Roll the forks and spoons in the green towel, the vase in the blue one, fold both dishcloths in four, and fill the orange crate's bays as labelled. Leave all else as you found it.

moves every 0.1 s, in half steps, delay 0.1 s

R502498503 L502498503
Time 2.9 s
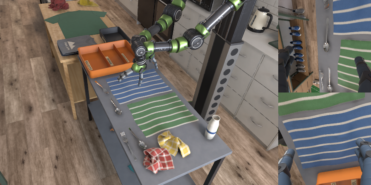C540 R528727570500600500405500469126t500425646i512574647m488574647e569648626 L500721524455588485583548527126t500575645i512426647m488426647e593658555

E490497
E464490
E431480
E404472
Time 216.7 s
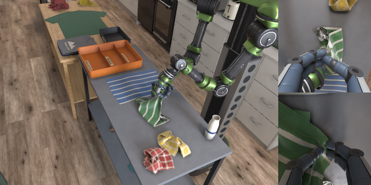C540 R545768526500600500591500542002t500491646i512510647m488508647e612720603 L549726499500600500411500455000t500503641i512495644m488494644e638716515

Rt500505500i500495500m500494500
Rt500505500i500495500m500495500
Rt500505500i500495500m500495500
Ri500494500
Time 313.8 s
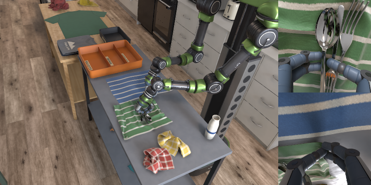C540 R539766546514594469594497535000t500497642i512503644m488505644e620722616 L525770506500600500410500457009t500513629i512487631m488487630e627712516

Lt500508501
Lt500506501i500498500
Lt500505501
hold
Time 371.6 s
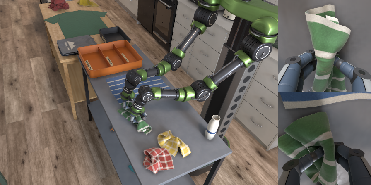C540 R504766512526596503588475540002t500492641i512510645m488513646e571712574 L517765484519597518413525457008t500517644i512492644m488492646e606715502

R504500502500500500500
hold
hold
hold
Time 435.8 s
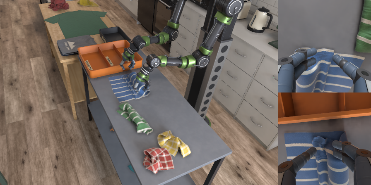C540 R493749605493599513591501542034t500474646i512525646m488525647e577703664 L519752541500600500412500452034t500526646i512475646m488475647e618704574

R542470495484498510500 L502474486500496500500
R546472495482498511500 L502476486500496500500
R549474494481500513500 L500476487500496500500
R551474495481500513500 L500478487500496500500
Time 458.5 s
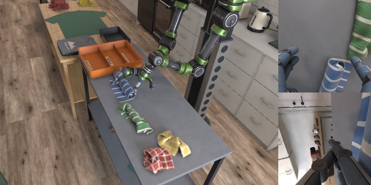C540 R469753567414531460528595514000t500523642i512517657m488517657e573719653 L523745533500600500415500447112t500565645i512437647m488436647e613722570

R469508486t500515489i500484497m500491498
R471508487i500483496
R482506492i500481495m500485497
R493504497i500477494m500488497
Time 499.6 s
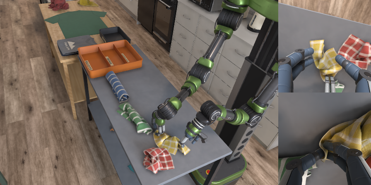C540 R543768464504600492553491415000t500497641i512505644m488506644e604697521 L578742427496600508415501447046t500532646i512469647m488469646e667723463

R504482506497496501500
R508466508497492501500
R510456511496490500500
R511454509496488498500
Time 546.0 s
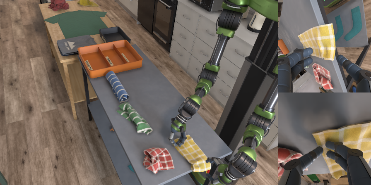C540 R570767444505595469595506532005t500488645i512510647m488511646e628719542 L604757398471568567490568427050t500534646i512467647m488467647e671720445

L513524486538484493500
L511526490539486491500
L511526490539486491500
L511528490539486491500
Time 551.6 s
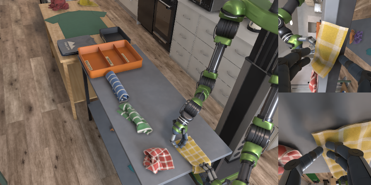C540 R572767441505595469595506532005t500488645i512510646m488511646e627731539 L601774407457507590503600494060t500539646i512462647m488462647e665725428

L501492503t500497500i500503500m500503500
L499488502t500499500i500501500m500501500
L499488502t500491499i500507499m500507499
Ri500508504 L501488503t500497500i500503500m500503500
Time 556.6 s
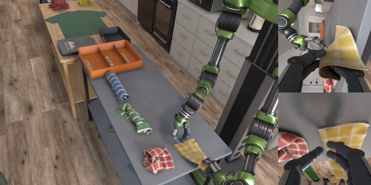C540 R572754441505595469595506532006t500488645i512512647m488511646e627720539 L600754407457507590503600494000t500505641i512495644m488494644e667715431

R501454503e498448499 L501454503e495446496
R501468503e500456500 L501468503e496452494
hold
hold
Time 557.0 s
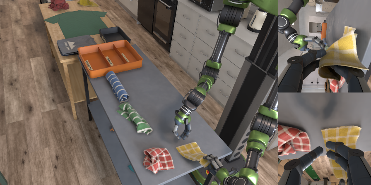C540 R572747441505595469595506532006t500488645i512511646m488511646e627711539 L600747407457507590503600494000t500505641i512495644m488494644e666706431

hold
hold
hold
hold
hold
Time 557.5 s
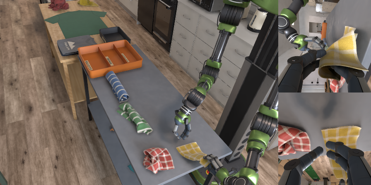C540 R572747441505595469595506532006t500488645i512511646m488511646e627710539 L600747407457507590503600494000t500505641i512495644m488494644e666705430

hold
R493494534500502500500t500491500i500508500m500509500 L498488510487502501500
R488488567501504498500t500486500i500513500m500514500 L496478518475506502500
R483486593499506497500 L495468526466508502500
R480484598499506497500i500508500 L496464529463508503500
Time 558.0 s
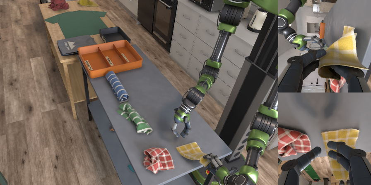C540 R571746445505595469595505531018t500482645i512517646m488517646e628712542 L600746408459513590503599487000t500505641i512495644m488494644e667707433

R480484598499506497500 L495466526463506503500
R480484594501506498500 L494468524465506504500
R483486593501506498500 L494468524465506504500
R480486594501506498500 L494468524463508503500
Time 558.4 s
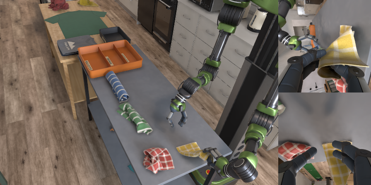C540 R568744463505595468596504527033t500475645i512524646m488524647e631715552 L599741412462532587500594465000t500505641i512495644m488494644e669711441

R481484597501506498500 L495468526464508502500
R481484597501506498500 L495468526464508502500
R480486594501506498500 L494468528465508504500
R476488592501506498500t500497500i500503500m500503500 L493468530465508504500
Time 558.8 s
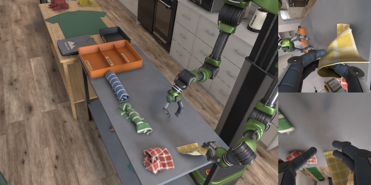C540 R564741479505595468597503524033t500475645i512525646m488525647e634717561 L598736416465550579496584445000t500505641i512495644m488494644e671713447

R472490588501506498500 L492468534465512504500
R470494583501506498500t500497500 L489468535465516504500
R467496579501508498500 L487468538466518507500
R463498578502508496500 L487468540468520508500
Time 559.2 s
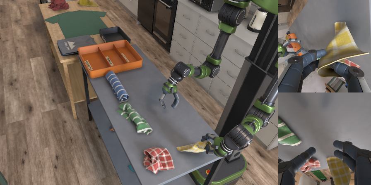C540 R559740495505595468598501520038t500472645i512527647m488527647e637718566 L596731421469566569490570429000t500504641i512495644m488494644e671715452

R461500577502508496500 L488468541468520508500m500518491
R462500575501508498500 L488468541466520507500
R462500575501508498500 L488470543466520507500i500517491
R462498575501508498500 L488468543466522507500
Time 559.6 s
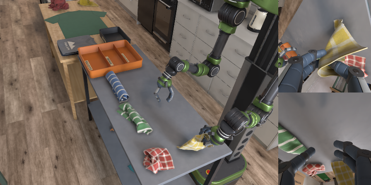C540 R552740508505595468599499515039t500471645i512527647m488527647e637719569 L594726427473577557478553418000t500504641i512495644m488494644e671716457

R462498575501508498500 L488470543466522507500
R462498575501508498500 L488470541466520507500
R462500575501508498500 L488470541466520507500
R462500575501508498500 L488470543466520507500
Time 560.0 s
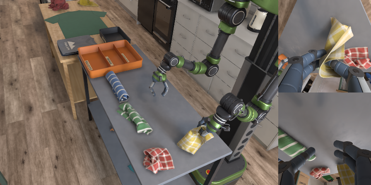C540 R546739522505594468599498511039t500471645i512527647m488527647e635718570 L592721434477587543465534413000t500504641i512495644m488494644e671716461

R465500570501506498500 L487470544469520506500
R468498562501506498500 L488474547472522505500
R475498552503506499500 L486480551474522504500
R481498542503506499500 L485486554478524501500
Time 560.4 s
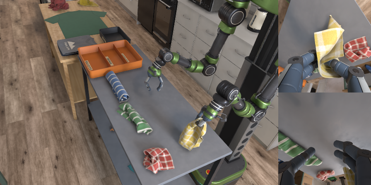C540 R539740534505594468600497506039t500471645i512527647m488527647e632718571 L589716442478593528453515413000t500504641i512495644m488493644e671717465

R487498529501506498500 L483490558480524500500
R490498522501506498500 L482492560481524498500
R494498519 L481494562484524497500
R494498519501504498500 L481494562484524497500
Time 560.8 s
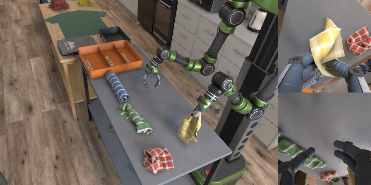C540 R536740540505595468600495503039t500471645i512527647m488527647e630718572 L586714452481597518441503420000t500504641i512495644m488493644e670717469

R494498519501504498500 L482494564484524497500
R494500519501506498500 L482494564484524497500
R495500517 L483494563484524497500
R495498517500504500500 L481496562485522495500
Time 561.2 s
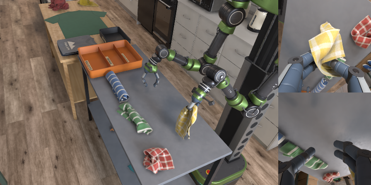C540 R534740544506595468600494500039t500471645i512527647m488527647e628717572 L582713463485598510429497429000t500504641i512496644m488493644e667716472

R495498517500504500500 L481496562485524495500
R495498517501506498500 L481494562484524497500
R493498516 L484496561486522498500
R493498515500504500500 L485496559487520499500
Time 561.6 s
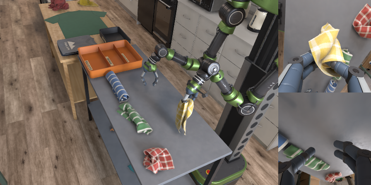C540 R533740547505595468600493497039t500471645i512527647m488527647e628717572 L579712474489599502420492441000t500504641i512496644m488493644e664715476

R498498510500502500500 L485498554490516498500
R499498506 L484498550495512498500
L486500546
L487502544500504500500
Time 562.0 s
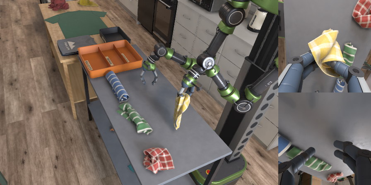C540 R532740549505595468600493495039t500471645i512527647m488527647e627717573 L575712484490599496414490450000t500504641i512496644m488493644e661714480

L489502543500504500500
L490502542500504500500
L488502543500504500500
L488502543500504500500
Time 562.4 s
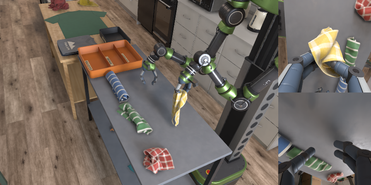C540 R531740549505595468600493495039t500471645i512527647m488527647e626717573 L573713492491599496413490453000t500504641i512496644m488493644e658713483

L488502543500504500500
L488502541500504500500
L488502543
L488502541500504500500
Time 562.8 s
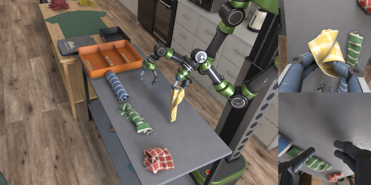C540 R531740549505595468600493495039t500471645i512527647m488527647e626717573 L570713499491599496411490455000t500504641i512496644m488493644e656711486

L489502543
L488502543500504500500
L488502543
L489502539501504498500
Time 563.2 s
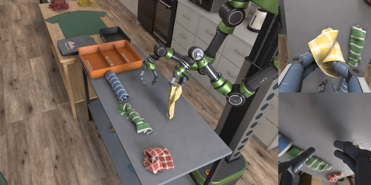C540 R531740549505595468600493495039t500471645i512527647m488527647e627717573 L567714507491600496411490456000t500504641i512496644m488493644e653710490

L495500526
L499500513
hold
hold
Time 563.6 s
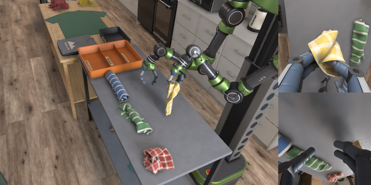C540 R531740549505595468600493495039t500471645i512527647m488527647e627717573 L566715513492600496410491458000t500504641i512496644m488493644e651708492

hold
hold
hold
R503498499 L504498495
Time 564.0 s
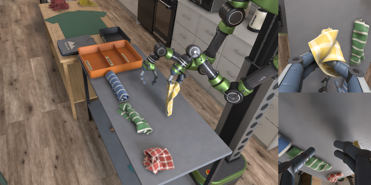C540 R532740549505595468600493495039t500471645i512527647m488527647e627717573 L566715513492600496410491458000t500504641i512496644m488493644e651708492

hold
hold
hold
hold
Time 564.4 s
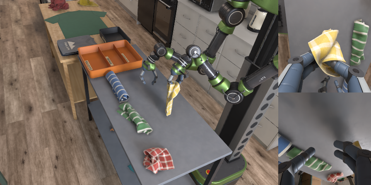C540 R532740549505595468600493495039t500471645i512527647m488527647e627717573 L566714512492600496410491458000t500504641i512496644m488493644e652708492

hold
hold
hold
hold
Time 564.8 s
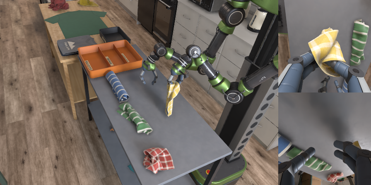C540 R532740549505595468600493495039t500471645i512527647m488527647e627717573 L566715512492600496410491458000t500504641i512496644m488493644e652708492

hold
hold
hold
hold
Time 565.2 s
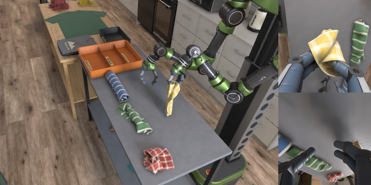C540 R532740549505595468600493495039t500471645i512527647m488527647e627717573 L566714512492600496410491458000t500504641i512496644m488493644e652708492

hold
hold
hold
hold
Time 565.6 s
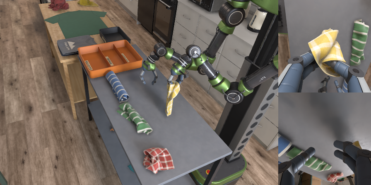C540 R532740549505595468600493495039t500471645i512527647m488527647e627717573 L566714512492600496410491458000t500504641i512496644m488493644e652708492

hold
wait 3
R515500507500502500500t500492500i500509500m500509500 L500508496
R524504515t500490500i500510500m500510500 L494518493501500498500
R531506523501504498500 L492526492
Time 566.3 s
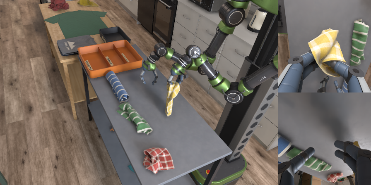C540 R533740550505595468600493495047t500468646i512531647m488531647e627717573 L565715512492600496410491458000t500504641i512496644m488493644e652708492

R531506523 L490526493502500496500
R530508522501504498500 L488528492
R529506519t500496500i500504500m500504500 L486526492502500496500
R525506518500504500500t500490500i500511500m500511500 L483526490
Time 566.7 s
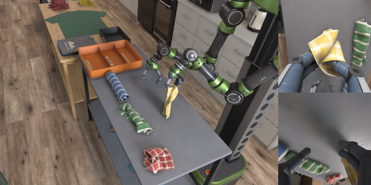C540 R538741554505595468599492493059t500461645i512537647m488537647e632718574 L563720511494600497410494458000t500504641i512496644m488493644e651709491

R520504513m500510500 L481526489
R517502510 L479526488
R515502507 L478526486503500499500
R513500506 L476524485
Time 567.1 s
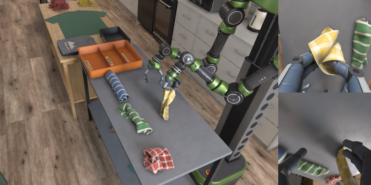C540 R541742556505595468599492491078t500452645i512547647m488547647e636719574 L559725509495600497410495458000t500504641i512496644m488493644e650708490

R512500508 L474524484
R512500508501502498500 L473526486
R514502508 L473526486500500500500
R515502507 L475526487
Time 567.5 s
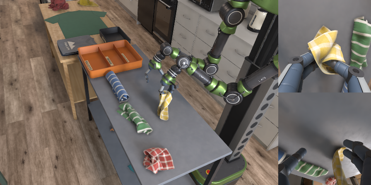C540 R543743558505595468599491490079t500452645i512547647m488547647e638719574 L554730507496600498410496457000t500504641i512496644m488493644e648707489

R515502507 L476526485501500498500
R513500506 L476524485
R513500506 L476524485
R513500506500502500500 L475524487
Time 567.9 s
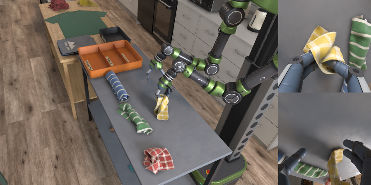C540 R545743559505595468599491490079t500452645i512547647m488547647e640719574 L549735504497600498410497457000t500504641i512496644m488493644e646706488

R513500506 L475526487
R512500508 L475526487501500498500
R512500508 L474526484
R512502508 L474524484
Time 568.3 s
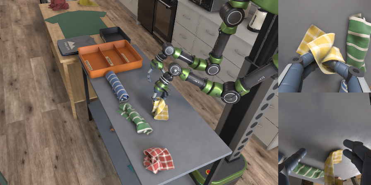C540 R546744561505595468599491489079t500452645i512547647m488547647e642719575 L544740502498600499410498457000t500504641i512496644m488494644e643705487

R513502506 L476526485
R515502506500502500500 L475524487
R515500507 L475524487502500501500
R514500508 L475526487503500499500
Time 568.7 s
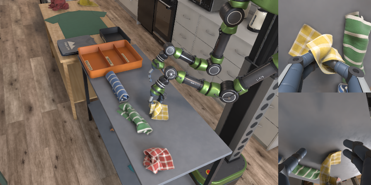C540 R548744562505595468599491489079t500452645i512547647m488547647e644719575 L539745500499600499410498457000t500504641i512496644m488494644e639703487

R512500508 L478524486
L484516491
hold
hold
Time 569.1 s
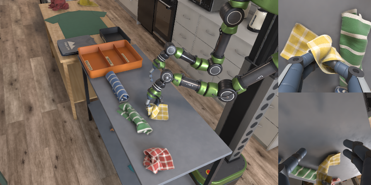C540 R550745563505595468599491488079t500452645i512547647m488547647e646719574 L535749498500600500410500457000t500504641i512496644m488494644e636700486

hold
hold
hold
R496504494496508498500t500504500i500496500m500496500 L496502505500508500500
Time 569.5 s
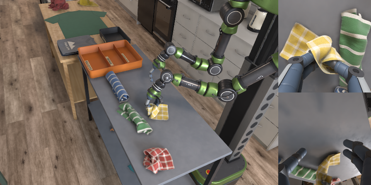C540 R550745563505595468599491488079t500452645i512547647m488547647e646719574 L535749498499600500410499457000t500504641i512496644m488494644e636700486

R491508490492514499500t500512500i500488500m500488500 L489506510500514500500
R489512486488518497500t500512500i500488500m500488500 L483508514500518500500
R487512485488518497500t500512500i500488500m500488500 L482510516500520500500
R487514485486520498500 L482510516500520500500
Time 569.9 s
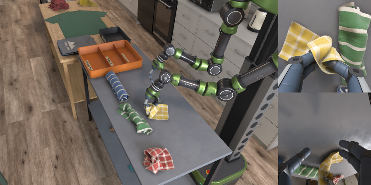C540 R548746561504593463598489481058t500462646i512537647m488537647e646719575 L533750500500600500406500465000t500504641i512496644m488493644e634699487

R487512485486520498500t500508498i500494499m500494499 L484510517500520500500
R489512484486520498500t500503500i500497500m500497500 L484510517499520502500
R488512482486518496500t500507500i500492500m500492500 L484510517499518502500
R489512480486516496500t500510501i500489501m500489501 L485510515500516500500
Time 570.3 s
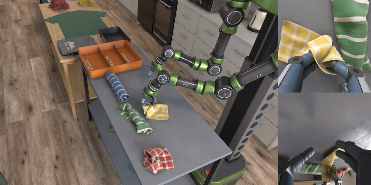C540 R545749559500589455594485471044t500470645i512531646m488531646e645719575 L529753503500600499403500477000t500504641i512496644m488493644e631696487

R490512478485512495500t500511500i500488500m500488500 L487510514500516500500
R492512479482510496500t500512500i500488500m500488500 L488510512500514500500
R493514477481510494500t500504499i500496499m500496499 L488510512502514501500
R494514475481510494500t500513495i500490496m500489496 L491508511502512501500
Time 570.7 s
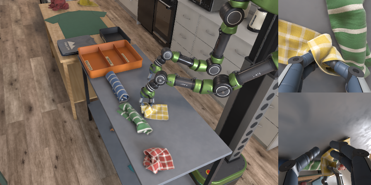C540 R543751555499584446591479465018t500483645i512518647m488517647e644719575 L526755505500600499401500486000t500504641i512496644m488493644e629694488

R494514475481510494500t500504500i500495500m500495500 L491510509500512500500
R494512473480510496500t500509497i500493498m500492498 L491510511500512500500
R494512475480510496500t500497503i500502502m500501502 L488510512499512502500
R494512475481508494500t500503499i500498499m500497499 L490510513501512503500
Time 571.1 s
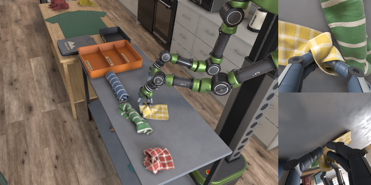C540 R541754550499577436588471463003t500491643i512511645m488510645e643719575 L524757508500600499400500493000t500504641i512496644m488493644e626691489

R495512478483508495500t500512494i500490496m500490496 L491508511502512501500
R497508483488506497500t500502500i500499500m500499500 L495506506
Rt500506498i500495499m500495499 L499502502500504500500
Rt500491504i500505503m500506503
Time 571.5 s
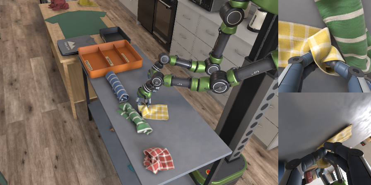C540 R540756546498571429586465462000t500495642i512507644m488506644e642719575 L522759509500600500400500499000t500504641i512496644m488493644e623688490

Rt500492503
hold
hold
Rt500499501
R503500497t500501500i500499500m500499500
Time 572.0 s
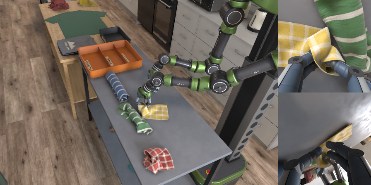C540 R540756546498571429585465462007t500487645i512511646m488511646e643719575 L522759510500600500400500500000t500504641i512496644m488493644e623688490

R504504482t500505498i500496499m500496499
R504510467t500502500i500499500m500499500
R504512456t500507497i500495498m500495498
R506512452t500498501i500501500m500501500
